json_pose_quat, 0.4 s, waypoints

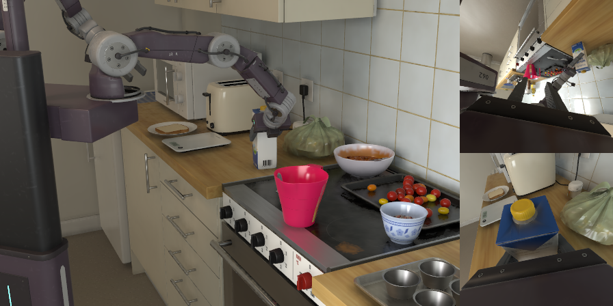R 577 -411 99, 68 44 -59, 55 -84 0, 67. L 330 -93 334, -16 -80 -57, 93 -32 20, 44. Camera -1233 -1008 636, 89 35 -30, 36 -93 -2
{"right": {"position": [0.577, -0.411, 0.099], "rotation": [0.128, -0.854, -0.254, -0.436], "gripper": 0.067}, "left": {"position": [0.330, -0.093, 0.334], "rotation": [0.335, 0.748, 0.476, -0.318], "gripper": 0.044}}

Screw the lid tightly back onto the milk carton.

{"right": {"position": [0.578, -0.411, 0.098], "rotation": [0.128, -0.854, -0.254, -0.435], "gripper": 0.105}}
